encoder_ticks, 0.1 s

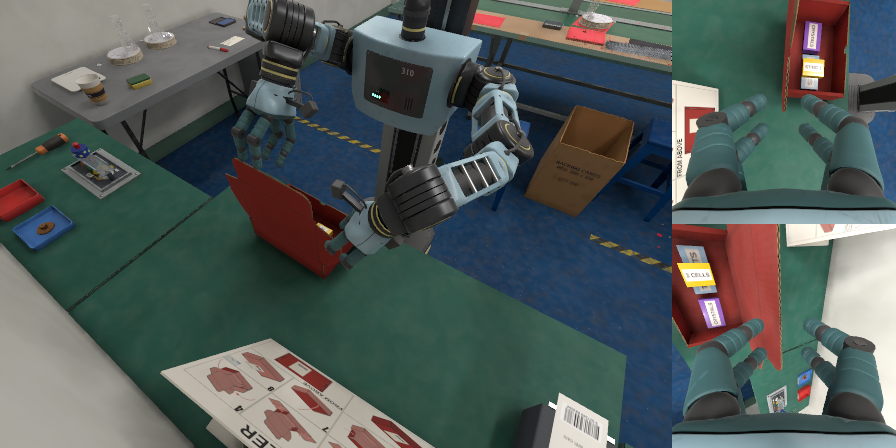R joints 119 11 -93 66 -90 87 -124, 601 -25 1116, 50 -1 -87, 87 -1 50, 40, tips 19 -28 131, 19 28 131, -19 28 131, -19 -28 131. L joints 92 25 -62 42 -79 102 -154, 613 174 1022, -3 -53 -85, -100 -5 6, 34, tips 19 25 131, 19 -25 131, -19 -25 131, -19 26 131. Torso joints 602. Base. Camera 893 361 1489, -50 -37 -78, -58 81 -1
3407,2169,992,2803,1027,3040,638,40,19,-28,131,19,28,131,-19,28,131,-19,-28,131,3099,2333,1346,2521,1145,3208,299,34,19,25,131,19,-25,131,-19,-25,131,-19,26,131,602,0,0,2048

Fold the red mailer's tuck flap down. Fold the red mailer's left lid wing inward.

3389,2135,991,2720,1049,3063,592,34,19,-23,131,19,23,131,-19,23,131,-19,-23,131,3079,2328,1344,2536,1143,3190,289,30,19,22,130,19,-21,130,-19,-21,130,-19,22,130,602,0,0,2048
